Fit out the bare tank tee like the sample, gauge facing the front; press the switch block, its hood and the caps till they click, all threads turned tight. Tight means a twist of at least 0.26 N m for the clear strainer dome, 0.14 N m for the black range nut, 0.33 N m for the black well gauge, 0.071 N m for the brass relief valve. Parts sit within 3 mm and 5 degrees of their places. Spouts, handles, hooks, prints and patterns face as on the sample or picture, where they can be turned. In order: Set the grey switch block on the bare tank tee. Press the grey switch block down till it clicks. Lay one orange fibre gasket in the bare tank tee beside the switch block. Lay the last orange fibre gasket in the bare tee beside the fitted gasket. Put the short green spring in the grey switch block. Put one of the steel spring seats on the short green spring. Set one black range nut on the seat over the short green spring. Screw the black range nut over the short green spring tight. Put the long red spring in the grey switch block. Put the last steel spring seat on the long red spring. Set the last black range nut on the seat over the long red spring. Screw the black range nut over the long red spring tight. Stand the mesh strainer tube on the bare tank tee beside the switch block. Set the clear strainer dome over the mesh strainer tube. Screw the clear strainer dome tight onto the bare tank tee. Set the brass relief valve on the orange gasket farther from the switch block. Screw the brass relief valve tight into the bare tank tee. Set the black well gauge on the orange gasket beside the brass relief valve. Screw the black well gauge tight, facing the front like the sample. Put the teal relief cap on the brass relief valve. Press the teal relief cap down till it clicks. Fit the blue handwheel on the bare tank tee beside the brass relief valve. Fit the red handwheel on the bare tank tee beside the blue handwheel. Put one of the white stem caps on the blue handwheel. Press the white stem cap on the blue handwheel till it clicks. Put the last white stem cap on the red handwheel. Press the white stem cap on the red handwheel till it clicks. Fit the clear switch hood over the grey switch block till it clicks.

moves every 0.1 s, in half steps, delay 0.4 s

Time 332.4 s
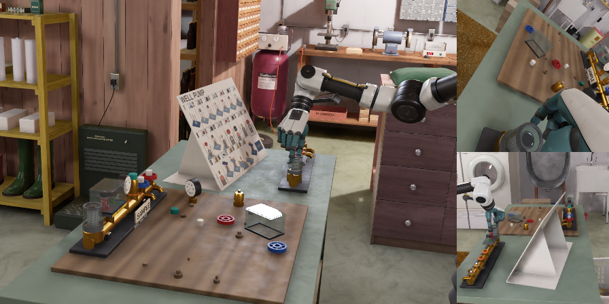C516 R558625669500600500460500408031t515515624i515578625m507543574r490540566l479539560e635579654

Rt500505500i500495500
R503500497t500505500i500495500
R505500498500502500500t500504500i500495500
R504500500t500499500i500499500
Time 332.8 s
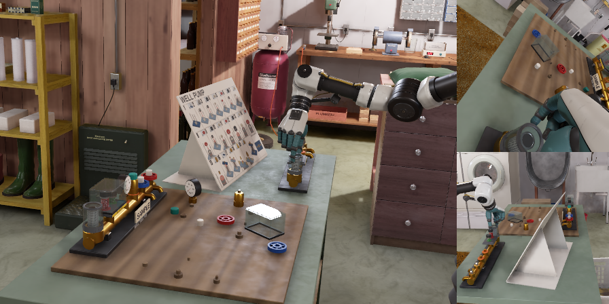C516 R558625669500600500463500407030t515515624i515578625m507543574r490540566l479539560e632578652

Rt501512498i501487498m500500499r500500499l500500499
R503500499500502500500t503527493i504472492m500500497r500500497l501500498
R503502499500528500500t504540485i506460483l501500497
R504500501502558501500m500500497r500500497
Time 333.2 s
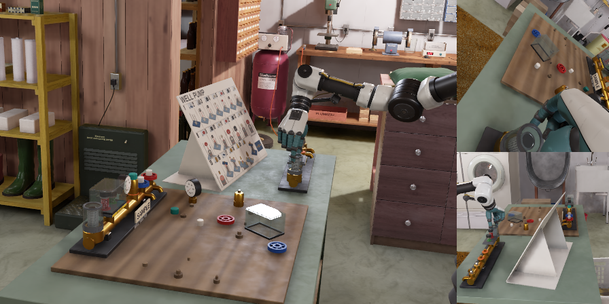C516 R558625669500600500463500407024t514519624i515574626m507543574r490540566l479539560e632578652

R506500500502578501500t505540484i506460482m500500497r500500497l501500497
R504500500500582500500m500500497r500500497
R503500499500584500500m500500497r500500497l500501498
R503500499499586502500i506460483m500500497r500500497l500500498
R501500498501584503500
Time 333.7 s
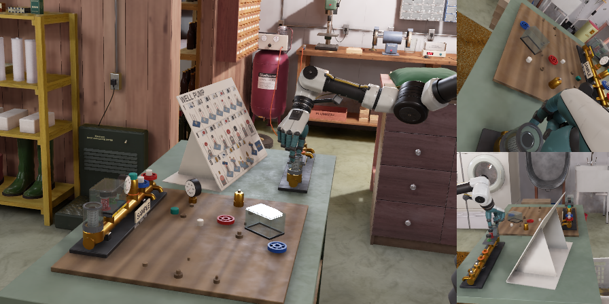C516 R558625669501600500451501413020t514522624i517572625m507543571r490540563l479539557e640580656

R501500496499584502500t506538485m500500497r500501498l500501498
R501500496500588500500
R501500496500592500500t506535487i504463485m500501498r499501498
R501500498502600501500t507538485i505459482r499501498l500501499
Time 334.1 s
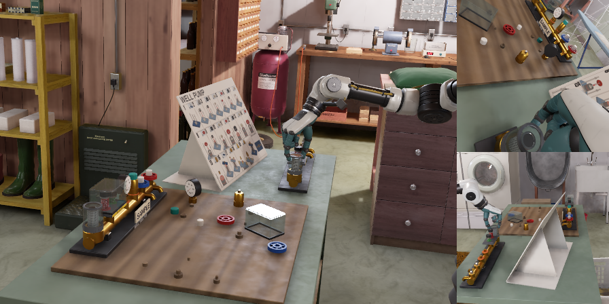C516 R558625669501600500409501459020t514523624i515572625m507543567r491540560l479539554e657582664

R501500498502610501500m500501499
R501500498501616498500t507539484m500501499r500502499l500501499
R501500498501618498500
R500500500501616498500
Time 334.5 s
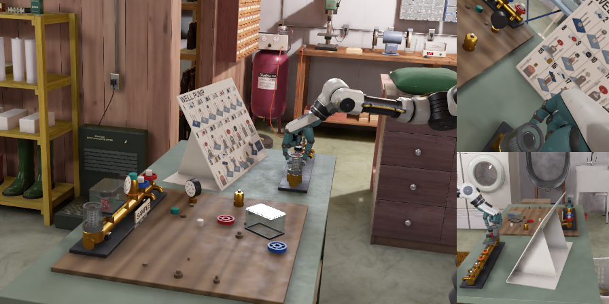C516 R558625669501600499402501517020t513523624i517572626m507544564r490541558l479540552e662588661

R500500500501618498500
R501500498501618498500
R503500499501618498500
R503500499500490500500t512539484i505461483
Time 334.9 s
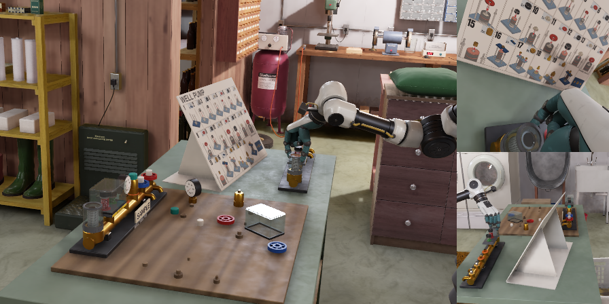C516 R559625669500600499442501581021t515522624i515572625m507545563r490542556l478542551e650602641

Rt516539484
hold
hold
hold
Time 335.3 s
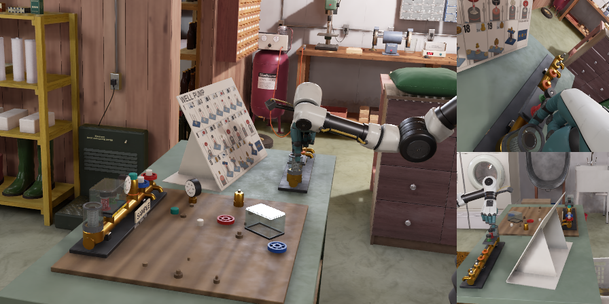C516 R558625669499600499519501598020t507523623i517571625m507545562r490543556l478542551e630598625

R499500497500510500500i506463484
R499500497500518500500
R501500498500516500500
hold
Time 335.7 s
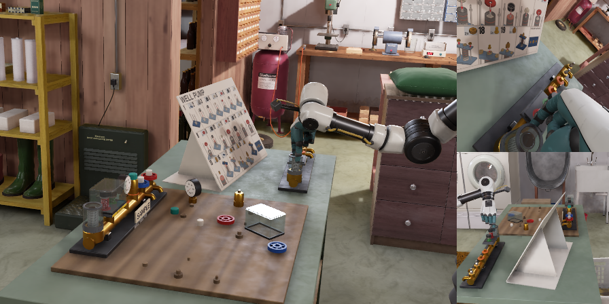C516 R559625670499600498495501600021t515521624i516570625m507545562r490543556l478542551e636601628

hold
Rt509532490i504471490
R503498499t503511498i501490498
R503484497t500499500i500501500
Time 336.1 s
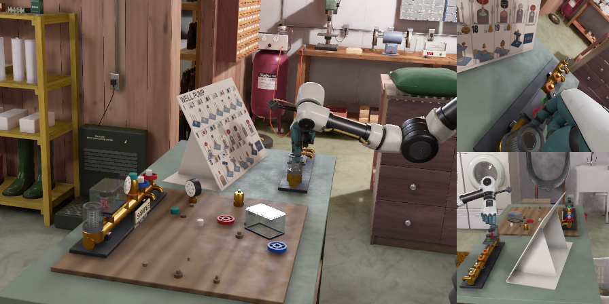C516 R558625669500600498502502600021t512522624i515571625m507545562r490543556l478542551e634600627

R503468497500500500500t501497500i501503500
R498448489501492503500t501495500i500504500
R493446480502484501500t502493500i501507500m500499505r500500503l500499504
R486462464500474500500t502495500i500504500m500498507r500499504l500499503
R478478453500466500500t502499500m500499508r500498507l501498506
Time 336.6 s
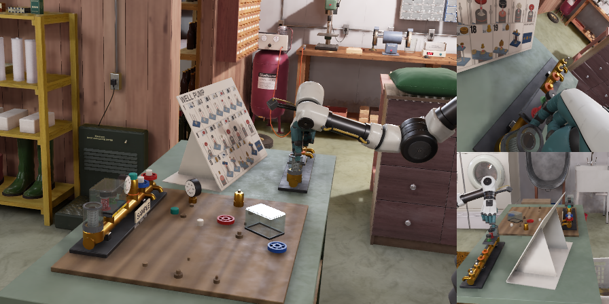C516 R558624669500600498503502600024t512520624i515573625m507545562r490543556l478542551e634600627

R474492445500462500500m500500506r500499504l500499503
R473498442500462500500m500500505r500501503l500500503
R473500442502460501500t501501500r500500502l500500502
R475502443502460501500
